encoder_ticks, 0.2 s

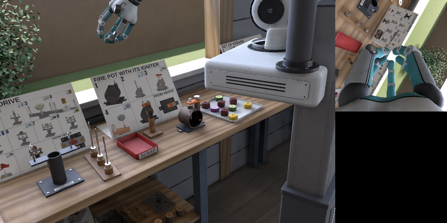R joints -7 6 126 63 21 -22, 598 147 489, 54 39 -74, 80 -50 32, 23, tips 0 -20 146, 18 -6 146, 12 16 146, -11 16 146, -18 -6 146. Torso joints 921. Base. Camera -249 884 665, 58 -71 -40, -79 -61 -7
1971,2115,3477,2759,2291,1798,23,0,-20,146,18,-6,146,12,16,146,-11,16,146,-18,-6,146,921,0,0,2048

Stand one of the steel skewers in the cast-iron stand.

1928,2111,3463,2715,2297,1839,24,0,-20,146,19,-6,146,12,16,146,-11,16,146,-19,-6,146,920,0,0,2048
